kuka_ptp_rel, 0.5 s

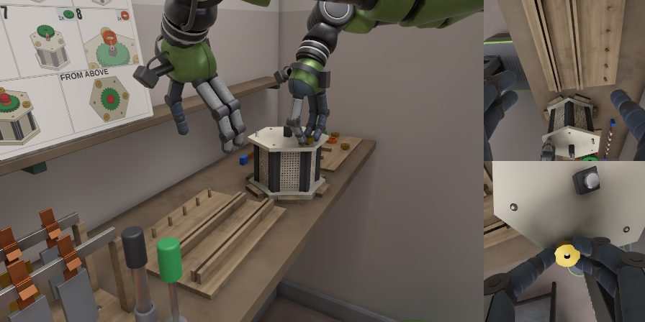R joints -44 12 75 26 -58 135, 418 155 142, -1 -4 -100, -16 -99 4, 16, tips 0 -16 146, 12 17 146, -12 17 146. L joints 36 4 94 35 -76 138, 475 402 202, -3 -21 -98, 99 -14 0, 99, tips 0 59 146, 12 -58 147, -12 -57 147. Torso joints 842. Base. Camera 134 777 351, 55 -75 -36, -81 -58 -3

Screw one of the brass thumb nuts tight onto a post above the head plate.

R: PTP_REL {A1 -2.23, A2 -1.02, A3 1.07, A4 -13.82, A5 4.49, A6 23.03}
R: GRIP(1.1)
L: PTP_REL {A1 0.01, A2 0.09, A3 -0.15, A4 0.01, A5 0.02, A6 -0.03}
L: GRIP(99.7)
